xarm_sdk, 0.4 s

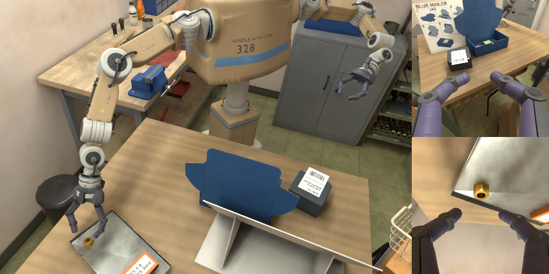R 355 -787 66, 40 -37 -84, 68 74 0, 52, tips 0 -35 146, 0 34 146. L 377 229 254, 20 -92 -35, -98 -21 0, 28, tips 0 22 146, 0 -23 146. Base. Camera 915 -735 887, -62 39 -68, 50 86 4
right.set_servo_cartesian([354.8, -786.6, 65.5, 179.8, 33.1, 137.2])
right.set_gripper_position(352)
right.move_thumb(0.0, -34.8, 145.9)
right.move_index(0.0, 34.1, 146.4)
left.set_servo_cartesian([376.6, 228.9, 254.5, 179.3, -69.8, -77.1])
left.set_gripper_position(189)
left.move_thumb(0.0, 22.1, 145.7)
left.move_index(0.0, -22.5, 146.2)
base.move(0.0, 0.0, 0.0)

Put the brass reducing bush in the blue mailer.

right.set_servo_cartesian([353.8, -785.1, 33.0, 179.8, 33.1, 137.2])
right.set_gripper_position(246)
right.move_thumb(0.0, -27.8, 145.6)
right.move_index(0.0, 26.6, 146.0)
left.set_servo_cartesian([376.8, 228.8, 254.5, 179.3, -69.9, -77.1])
left.move_thumb(0.0, 22.3, 145.4)
left.move_index(0.0, -22.6, 146.2)
base.move(0.0, -0.1, 0.0)
